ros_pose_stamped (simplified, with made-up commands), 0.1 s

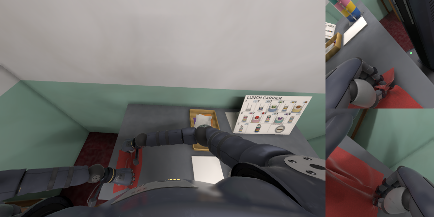R 340 170 34, 1 0 -100, 21 98 0, 0, tips 14 38 125, 20 53 126, 4 50 125, -12 47 122, -27 49 110. L 174 179 29, -1 -2 -100, 22 98 -2, 0, tips 16 -40 123, 22 -55 125, 4 -49 126, -13 -47 122, -27 -49 109. Base. Head -9 54. Camera 122 -11 785, 58 -9 -81, -15 -99 0
right_pose: {position: {x: 0.3395, y: 0.1700, z: 0.0336}, orientation: {x: 0.108, y: 0.994, z: 0.000, w: 0.003}}
right_gripper: {position: 0.0000}
right_thumb: {thumb_x: 0.0143, thumb_y: 0.0384, thumb_z: 0.1251}
right_index: {index_x: 0.0200, index_y: 0.0527, index_z: 0.1260}
right_middle: {middle_x: 0.0043, middle_y: 0.0499, middle_z: 0.1254}
right_ring: {ring_x: -0.0125, ring_y: 0.0469, ring_z: 0.1220}
right_little: {little_x: -0.0273, little_y: 0.0492, little_z: 0.1096}
left_pose: {position: {x: 0.1743, y: 0.1791, z: 0.0292}, orientation: {x: -0.110, y: -0.994, z: 0.008, w: 0.003}}
left_gripper: {position: 0.0000}
left_thumb: {thumb_x: 0.0164, thumb_y: -0.0401, thumb_z: 0.1229}
left_index: {index_x: 0.0216, index_y: -0.0549, index_z: 0.1247}
left_middle: {middle_x: 0.0042, middle_y: -0.0493, middle_z: 0.1259}
left_ring: {ring_x: -0.0128, ring_y: -0.0469, ring_z: 0.1219}
left_little: {little_x: -0.0272, little_y: -0.0493, little_z: 0.1092}
base: {forward: 0.0000, left: 0.0000, turn_left: 0.000}
head: {pan: -0.150, tilt: 0.950}

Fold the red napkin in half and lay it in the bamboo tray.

right_pose: {position: {x: 0.3383, y: 0.1688, z: 0.0465}, orientation: {x: 0.103, y: 0.995, z: 0.000, w: 0.000}}
right_thumb: {thumb_x: 0.0169, thumb_y: 0.0583, thumb_z: 0.1179}
right_index: {index_x: 0.0196, index_y: 0.0410, index_z: 0.1216}
right_middle: {middle_x: 0.0047, middle_y: 0.0444, middle_z: 0.1230}
right_ring: {ring_x: -0.0125, ring_y: 0.0468, ring_z: 0.1220}
right_little: {little_x: -0.0272, little_y: 0.0492, little_z: 0.1096}
left_pose: {position: {x: 0.1763, y: 0.1794, z: 0.0411}, orientation: {x: -0.105, y: -0.994, z: 0.002, w: 0.000}}
left_thumb: {thumb_x: 0.0170, thumb_y: -0.0531, thumb_z: 0.1178}
left_index: {index_x: 0.0208, index_y: -0.0472, index_z: 0.1217}
left_middle: {middle_x: 0.0042, middle_y: -0.0439, middle_z: 0.1233}
left_ring: {ring_x: -0.0127, ring_y: -0.0475, ring_z: 0.1219}
left_little: {little_x: -0.0270, little_y: -0.0493, little_z: 0.1092}
head: {pan: -0.150, tilt: 0.947}
